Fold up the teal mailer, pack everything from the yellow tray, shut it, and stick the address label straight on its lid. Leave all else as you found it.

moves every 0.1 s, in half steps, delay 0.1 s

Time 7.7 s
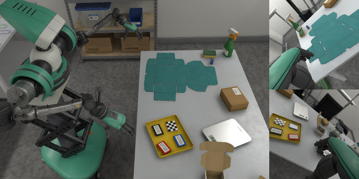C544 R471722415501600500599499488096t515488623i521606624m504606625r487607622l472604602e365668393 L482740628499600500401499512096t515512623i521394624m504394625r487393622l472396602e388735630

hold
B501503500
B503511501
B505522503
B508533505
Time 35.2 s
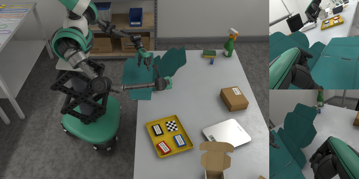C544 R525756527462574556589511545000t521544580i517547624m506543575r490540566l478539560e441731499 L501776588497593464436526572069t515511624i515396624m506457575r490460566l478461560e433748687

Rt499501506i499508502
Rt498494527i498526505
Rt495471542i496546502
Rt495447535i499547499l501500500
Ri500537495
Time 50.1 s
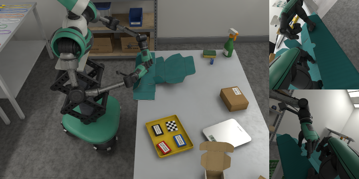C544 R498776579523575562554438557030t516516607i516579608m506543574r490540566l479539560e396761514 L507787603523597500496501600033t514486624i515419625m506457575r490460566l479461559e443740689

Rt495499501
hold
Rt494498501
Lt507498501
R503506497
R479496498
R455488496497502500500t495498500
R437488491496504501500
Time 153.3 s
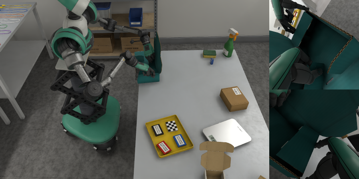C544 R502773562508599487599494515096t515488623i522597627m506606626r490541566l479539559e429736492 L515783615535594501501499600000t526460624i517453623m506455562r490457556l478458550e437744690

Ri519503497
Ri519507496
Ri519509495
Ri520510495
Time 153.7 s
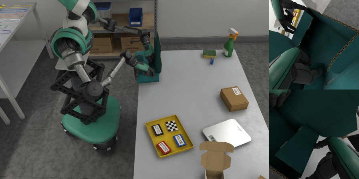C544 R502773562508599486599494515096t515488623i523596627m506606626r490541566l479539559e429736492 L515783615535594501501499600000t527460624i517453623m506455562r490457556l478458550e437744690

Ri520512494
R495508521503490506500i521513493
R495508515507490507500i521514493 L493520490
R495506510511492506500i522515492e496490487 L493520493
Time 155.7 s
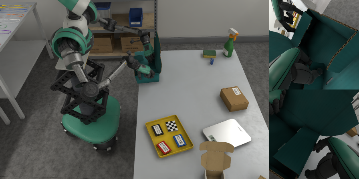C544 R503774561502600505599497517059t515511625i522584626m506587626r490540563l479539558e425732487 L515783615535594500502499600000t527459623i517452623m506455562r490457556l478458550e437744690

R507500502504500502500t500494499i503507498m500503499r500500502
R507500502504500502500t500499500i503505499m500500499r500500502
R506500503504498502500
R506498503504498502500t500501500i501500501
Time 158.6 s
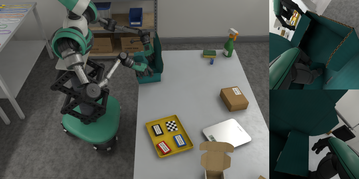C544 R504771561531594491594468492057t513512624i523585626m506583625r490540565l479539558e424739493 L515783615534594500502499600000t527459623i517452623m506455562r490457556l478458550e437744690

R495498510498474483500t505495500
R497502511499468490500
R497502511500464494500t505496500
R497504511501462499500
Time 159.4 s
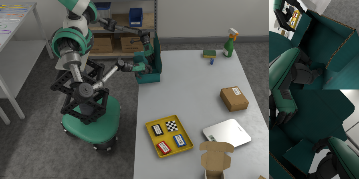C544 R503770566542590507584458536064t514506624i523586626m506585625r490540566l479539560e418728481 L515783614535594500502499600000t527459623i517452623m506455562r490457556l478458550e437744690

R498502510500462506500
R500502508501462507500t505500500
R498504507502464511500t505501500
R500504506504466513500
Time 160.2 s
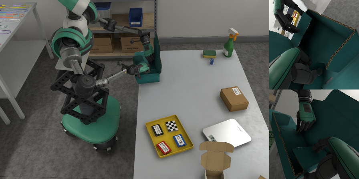C544 R501771569520594526563467570064t516507624i523586626m506585625r490540566l479539560e424711477 L515783614535594500502499600000t527459623i517452623m506455562r490457556l478458550e437744690

Rt502503500
hold
R501500501500500503500t502504500
R503502503498502507500t501504500
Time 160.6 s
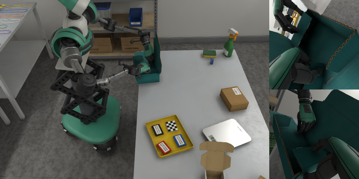C544 R501771569518595527563468571064t517506624i523586626m506585625r490540566l479539560e426709477 L515783614535594500502499600000t527459623i517452623m506455562r490457556l478458550e437743690

R504504504494504511500
R506506503491504514500t501504500
R506506503490504515500t502505500
R506508503489506518500
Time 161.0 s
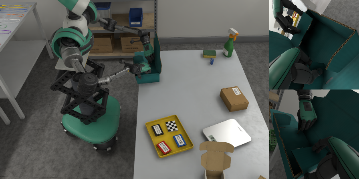C544 R501772569511597523566475571064t515507624i523586626m507585625r490540566l479539560e428709478 L515783614535594500502499600000t526459623i517452623m506455562r490457556l478458550e437743690

R506510503489506518500
R504510502491504514500
Rt503506500
hold
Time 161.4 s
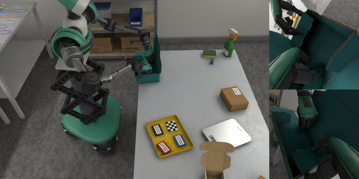C544 R502772570504598518569485570064t514507624i523586626m507585624r490540566l479539560e431709480 L515783614535594500502499600000t526459623i517452623m506455562r490457556l478458550e437743690

Rm499500502
Rt504505500i500502499m499503502
R503510497496498507500t504504500m498503502
R504508496491490511500t504504501i500501500
R506504495484488515500t504502501i500502500m498505502
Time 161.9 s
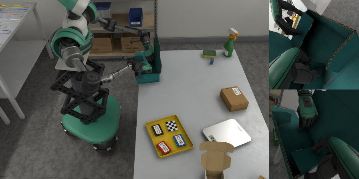C544 R502772569502599517568486572065t515507624i523587625m507587625r490540566l479539560e432709480 L515783615535594500502499600000t526459623i517452623m506455562r490457556l478458550e437743690

R506502497480492519500t503503501i500500501m498503502
R504500499477502522500t501498500i500503500m499506501e540482525
R504498502475508526500i500501500m499504501
R501498501477514522500t500493500i500504500m499507501
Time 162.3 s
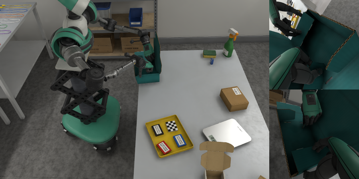C544 R502770569491599504566503575067t517508625i523589626m506590626r490540566l479539560e437706484 L515783615535594500502499600000t526459623i517452623m506455562r490457556l478458550e437743690

R500502503481520518500t498496500i500501500m499504501
R497504503487524509500t498493500i500505500m499508501
R494506503490526507500t498496499i500503500m499507500
R493506501493528504500t499494500i500505500m499509500
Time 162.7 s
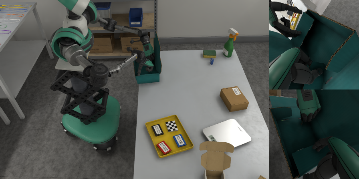C544 R501769570482598496574516565077t516501625i524593626m506594626r490540566l479539560e443704488 L515783615535594500502499600000t526459623i517452623m506455562r490457556l478458550e437743690

R493508501493528504500
R494508503494526503500t500495500i500504500m499509499
R494508503496526501500i500503500m499508500
R494508503494524500500t500496500i500504500m499509499
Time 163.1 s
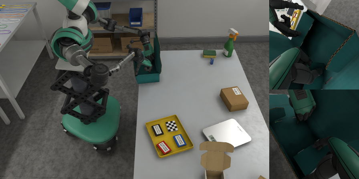C544 R499768572481598497584518550089t515495625i524598626m506601625r490540566l479539560e444704488 L515783615535594500502499600000t526459623i517452623m506455562r490457556l478458550e437743690

R496508501494522500500
R496508501494520500500t500497499i500503499m499509499
R496508501496518498500
R496508501496518496500t500496499i500504499m498508500
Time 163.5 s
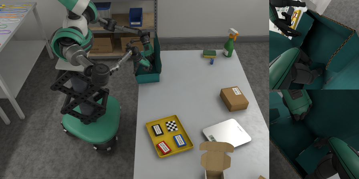C544 R497769573482598497591518538096t515492624i524602625m507607625r490540566l479539560e444704489 L515783615535594500502499600000t526459623i517452623m506455562r490457556l478458550e437743690

R496510501497520494500t500499500i500501500m498503500e505502506
R496512501499518487500t500497500i500502500m497503500
R494516500501516480500t500501500i500499500m497499500
R494520497502512473500t500499500i500501500
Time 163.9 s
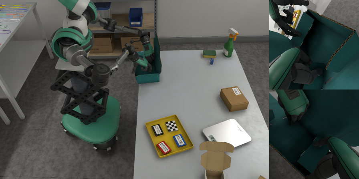C544 R496770574490599498596510527096t515489623i524604625m507612624r490540566l479539560e445705489 L515783615535594500502499600000t526459623i517452623m506455562r490457556l478458550e437744690

R494524497505508468500m497497501
R497520497505504473500m497496501
Rm498495501
Rm498494501
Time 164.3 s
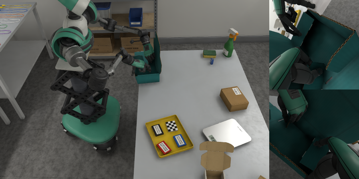C544 R495773574509600502597491524096t515489623i524605625m505611624r490540566l479539560e441709487 L515783615535594500502499600000t526459623i517452623m506455562r490457556l478458550e437744690

Rm499493501
Rm499492501
Rm499492502
Rt500502500i500499500m500492501
R503504497t500504501m501495501
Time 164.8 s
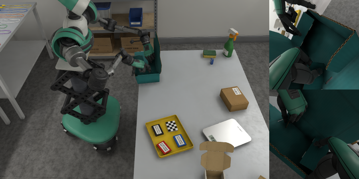C544 R495773574510600502597490523096t515488623i524605625m505609625r490540566l479539560e441710487 L515783615535594500502499600000t526459623i517452623m506455562r490457556l478458550e437744690

R504504499t500510503i500496501m501493501r500500498l500500498
R506504497t500514504i500494502m500491502r500500497
R507504499l501500497
R510504499t500518503i499493502m499488501r500500497
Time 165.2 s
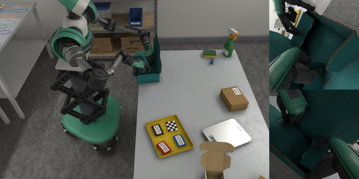C544 R495773574510600502597490523093t515495625i524600626m507606625r490540564l479539558e441710487 L515783615535594500502499600000t526459623i517452623m506455562r490457556l478458550e437744690

R510506499t501527502i499489502m499484501r500500497l501501498
R510506499t502540499i499484502m499479500l500500498
R511504500t504539498i499486501m499481500r500500497l500500498
R513504502t505532495i500489500m499484499l500500498
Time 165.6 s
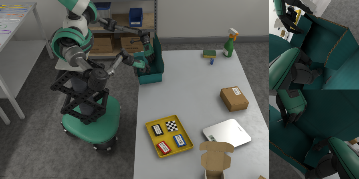C544 R496773574510600502597490523058t512516627i523585629m507592626r490540561l479540555e441710487 L515783615535594500502499600000t526459623i517452623m506455562r490457556l478458550e437744690

Rt505523492i500485496m499483497r500501497l500501498
R507500502t503515491i500482494m500481496l500501498
Rt502511495i500482495m500480498r500501498l500501498
Rt499479503i501504500m500501502r500499508l500499506
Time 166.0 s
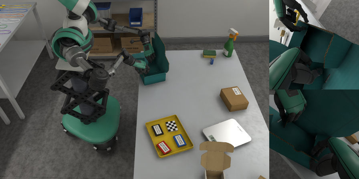C544 R498774574509600502597491523010t516542620i522566624m506568622r491541558l479541553e441710488 L515783615534594500502499600000t527459623i517452623m506455562r490457556l478458550e437744690

Rt499466505i501515502m500513503
Rt500459502i501521501m500520502
Rt500476500i501519500m500519501r499500502
Rt500485499i500518500m500518500r499501501l500500501
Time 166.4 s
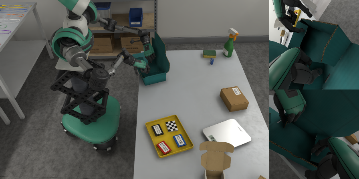C544 R498773574509600502597491523057t515507624i524579625m506580625r491540566l479539559e441710488 L515783615534594500502499600000t527459623i517452623m506455562r490457556l478458550e437744690

Ri500514500m500514500 L501500499500500500500
Rt500496500
Rm500503500
L501504499
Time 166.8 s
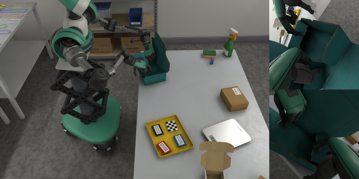C544 R498774574509600502597491523083t515498624i524596625m506596625r490540566l478539560e441710488 L515783615534594501502498600000t527458623i517452624m506455562r490457556l478458550e437743690

Rm500501500
L500504500
L497510497
R499500501 L494516497496500498500
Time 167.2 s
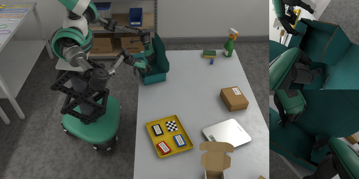C544 R498773574509600502597491523084t515497624i524596625m506596625r490540566l478539560e441710488 L515783615534594501502498600000t527458623i517452624m506455562r490457556l478458550e437743690

L494518497
hold
hold
L496516496
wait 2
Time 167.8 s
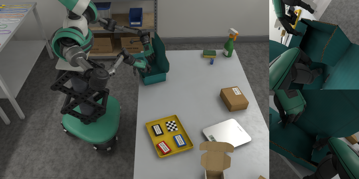C544 R498773574509600502597491523084t515497624i524596625m506597625r490540566l478539560e442710488 L515783615535594500501499600000t527458623i517452624m506455562r490457556l478458550e436744690

R503500500
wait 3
R502498496500504497500t500503501i500498500m500499500 L496522496
R502496493499508493500t500504500i500496500m500497500 L496528496
R503496492499512490500t500505501i500498501m500499500 L494532497
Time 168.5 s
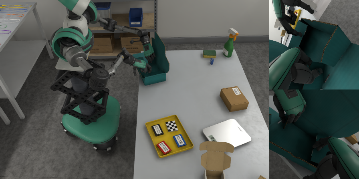C544 R498773574510600502597490522083t515498624i524596625m506597625r490540566l478539560e441710488 L515783614535594500501499600000t527458623i517452624m506455562r490457556l478458550e437744690

R506496492500512492500t500511501i500495501m500495500r500500498l501500499 L494536497
R506496492500512492500t500502500i500497500r501500500l501500500 L494538497
R505496490500512492500t500506500i500496500r500500499l500500499
R506498492500512492500t500497499i500501499r500500501l500500501
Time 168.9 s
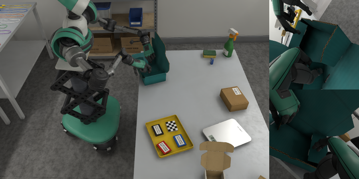C544 R498772572516599500598484514070t515507625i524590626m506592625r490540566l479539559e441711488 L515783614536593500501500600000t527458623i517452624m506455562r490457556l478458550e436744690

R507498490500510492500t500501500i500499500m500498500
R506498495500506494500t500513499i500493500m500491499r500500498l500500499
Rt500499500i500498500m500498500r500500499l500499500
Rr500499500
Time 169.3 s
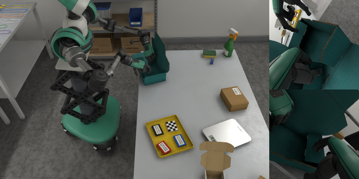C544 R499771571522598499597478507065t515508625i524588626m506588625r490540566l479539559e440713488 L515783614535594500501500600000t527458623i517452624m506455562r490457556l478458550e436744690

R504504502r500500501
R513506502500502503500l501500500
R523506504500504503500i500501500
R527506505498504504500
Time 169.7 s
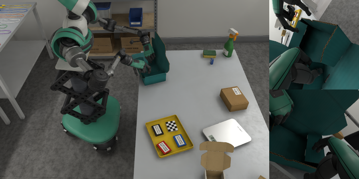C544 R499771571522598499597478507068t515505625i524588625m506588625r490540566l479538560e441713488 L515783614535593500501500600000t527458623i517452624m506455562r490457556l478458550e436744690

R525506507497502506500
R524508505495498510500
R523508504494494514500
R520510506492490518500e519484515
